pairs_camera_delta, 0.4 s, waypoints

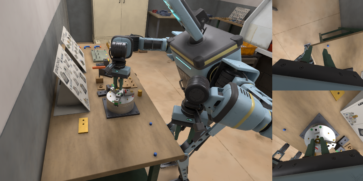R -95 -18 954, -7 84 53, -96 -21 20, 18. L 172 172 654, -7 84 53, -97 -18 16, 36. Base. Camera 661, 8 -85 -53

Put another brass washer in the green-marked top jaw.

R: position x=-8 y=+40 z=+1 rotation rx=-0.2 ry=-3.2 rz=-1.5 grip=-4 | L: position x=+0 y=+0 z=+0 rotation rx=+0.0 ry=+0.0 rz=+0.0
